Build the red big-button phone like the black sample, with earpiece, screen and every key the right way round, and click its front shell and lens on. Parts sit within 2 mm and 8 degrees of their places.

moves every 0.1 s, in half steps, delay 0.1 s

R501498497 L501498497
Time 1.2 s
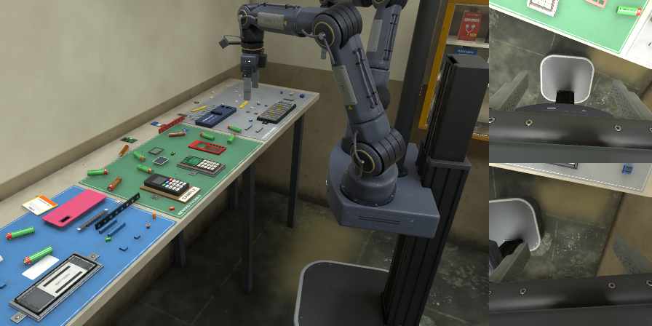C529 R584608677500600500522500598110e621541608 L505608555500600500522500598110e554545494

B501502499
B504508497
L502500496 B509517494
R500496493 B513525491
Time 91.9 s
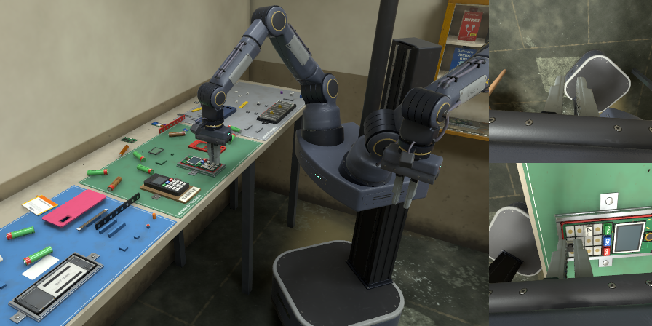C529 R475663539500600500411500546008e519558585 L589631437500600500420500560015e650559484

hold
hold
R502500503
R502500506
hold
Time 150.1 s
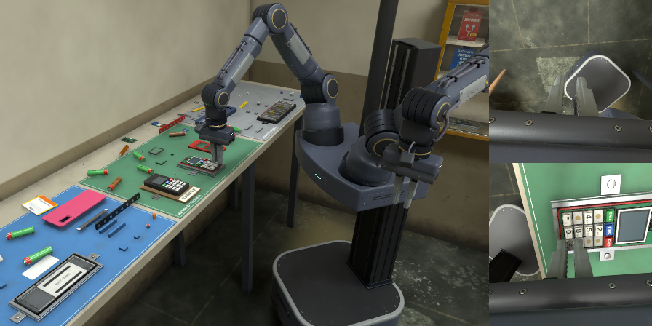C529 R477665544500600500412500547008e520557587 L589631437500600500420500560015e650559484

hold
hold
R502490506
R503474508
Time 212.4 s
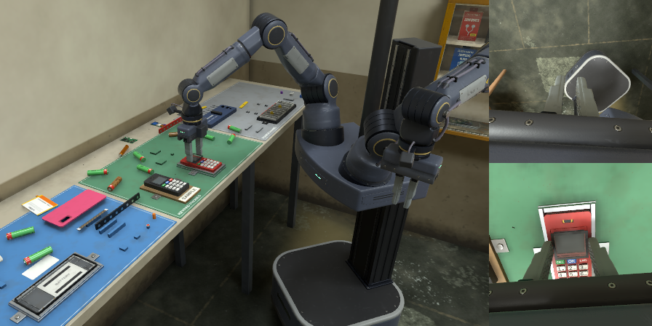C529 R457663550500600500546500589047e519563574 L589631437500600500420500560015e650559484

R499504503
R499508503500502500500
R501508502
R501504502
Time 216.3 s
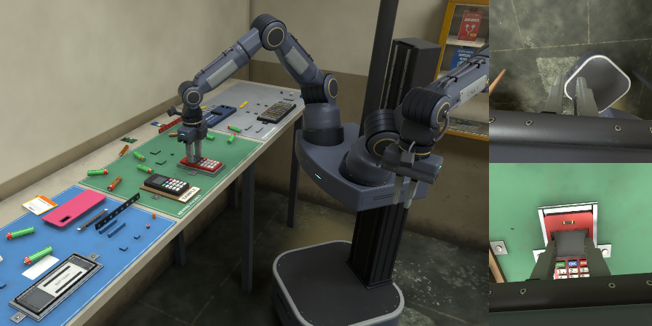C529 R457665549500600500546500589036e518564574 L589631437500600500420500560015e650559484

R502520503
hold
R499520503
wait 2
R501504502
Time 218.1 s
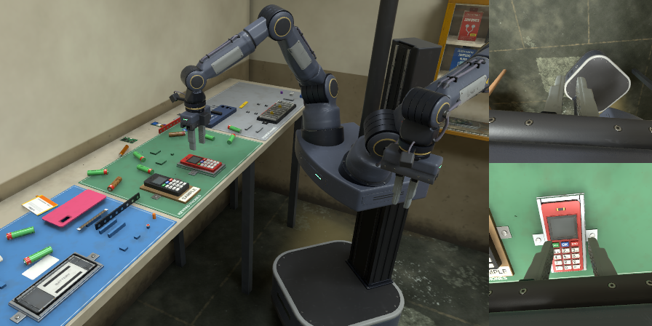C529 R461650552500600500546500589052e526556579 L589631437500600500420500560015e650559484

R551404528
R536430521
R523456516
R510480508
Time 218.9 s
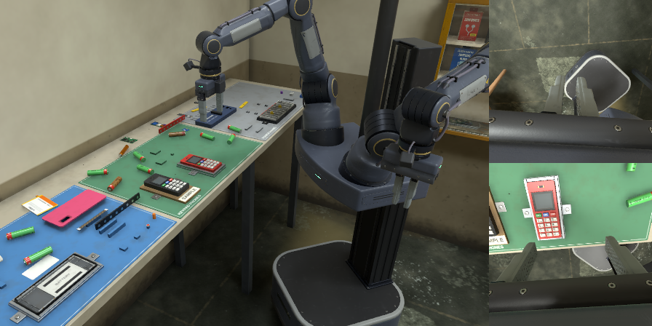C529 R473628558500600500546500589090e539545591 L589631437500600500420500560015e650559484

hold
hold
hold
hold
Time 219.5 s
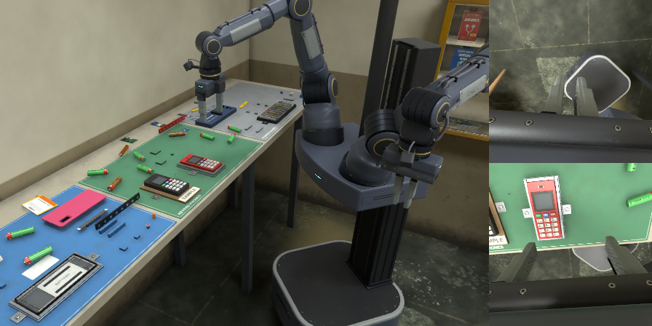C529 R473628558500600500546500589090e539545591 L589631437500600500420500560015e650559484

done
